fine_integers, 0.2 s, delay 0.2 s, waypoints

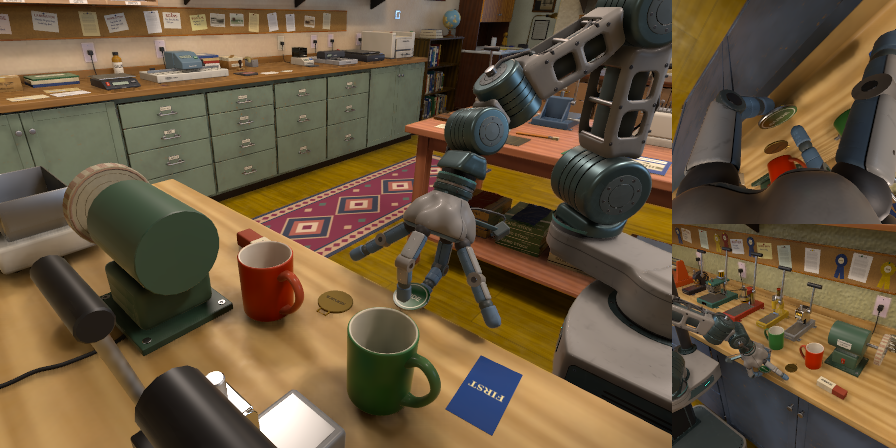R 358 267 882, 0 48 -88, 0 88 48, 39, tips 0 -30 157, 123 0 139, 0 27 156, -123 0 139. Camera 84 744 1269, 60 -66 -45, -73 -68 2
35754,26662,88211,5,30437,7730,3863,0,-3020,15672,12323,0,13889,0,2743,15622,-12323,0,13889

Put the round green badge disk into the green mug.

35713,26724,89462,10,30475,7701,3493,0,-2753,15760,12451,0,13843,0,2552,15636,-12452,0,13842
